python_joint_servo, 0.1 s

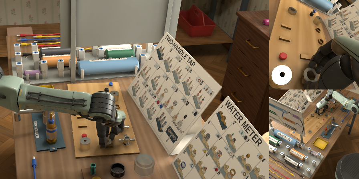R joints 7 27 62 37 -82 -80, 661 52 37, 0 0 -100, 34 94 0, 31, tips 20 31 148, 31 83 150, 8 80 150, -13 49 73. Torso joints 757. Base. Camera 620 -978 929, 10 83 -55, 99 -6 9
arm.servo_j([0.127, 0.479, 1.080, 0.638, -1.427, -1.399])
arm.gripper.move(0.031)
arm.move_thumb(0.020, 0.031, 0.148)
arm.move_index(0.031, 0.083, 0.150)
arm.move_middle(0.008, 0.080, 0.150)
arm.move_ring(-0.013, 0.049, 0.073)
torso.move(0.757)
base.move(0.000, 0.000, 0.000)

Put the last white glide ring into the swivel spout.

arm.servo_j([0.122, 0.443, 1.215, 0.631, -1.506, -1.335])
arm.gripper.move(0.016)
arm.move_thumb(0.020, 0.037, 0.147)
arm.move_index(0.031, 0.080, 0.149)
arm.move_middle(0.008, 0.076, 0.149)
arm.move_ring(-0.013, 0.050, 0.070)
